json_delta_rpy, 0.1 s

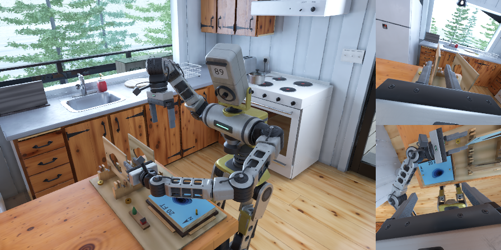R 426 -12 392, 3 14 -99, 0 -99 -14, 110. L 536 -114 210, 0 -100 0, -100 0 1, 32. Base. Camera 928 770 802, -56 -71 -42, -77 63 -3

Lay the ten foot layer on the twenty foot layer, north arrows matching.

{"left": {"position": {"x": 0.3, "y": -3.2, "z": 0.0}}}
